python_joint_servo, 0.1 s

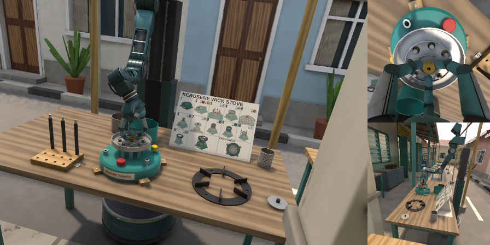R joints -13 19 80 39 -92 101, 471 163 144, 0 -1 -100, 10 -99 1, 36, tips 0 -26 152, 23 13 152, -23 13 152. Torso joints 827. Base. Camera 1309 621 595, -89 -26 -36, -32 94 12
arm.servo_j([-0.232, 0.334, 1.389, 0.684, -1.606, 1.764])
arm.gripper.move(0.036)
arm.move_thumb(0.000, -0.026, 0.152)
arm.move_index(0.023, 0.013, 0.152)
arm.move_middle(-0.023, 0.013, 0.152)
torso.move(0.827)
base.move(0.000, 0.000, 0.000)

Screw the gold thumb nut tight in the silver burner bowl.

arm.servo_j([-0.239, 0.458, 1.165, 0.670, -1.840, 1.331])
arm.gripper.move(0.025)
arm.move_thumb(0.000, -0.022, 0.152)
arm.move_index(0.016, 0.009, 0.152)
arm.move_middle(-0.020, 0.012, 0.152)
